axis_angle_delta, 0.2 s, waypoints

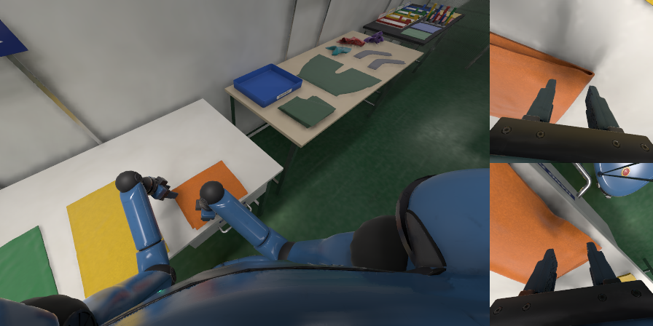R 372 91 888, 11 24 -96, -99 14 -7, 47. L 501 242 886, 23 -26 -94, 77 64 1, 47. Base. Head -12 55. Camera 101 -15 1596, 56 -12 -82, -21 -98 0

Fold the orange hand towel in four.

right position: 0.0 2.6 -0.8; rotation: -0.29 0.06 0.95 8.4
left position: 1.1 0.2 -0.9; rotation: 0.28 0.18 -0.94 4.2
base: 0.0 0.0 0.0
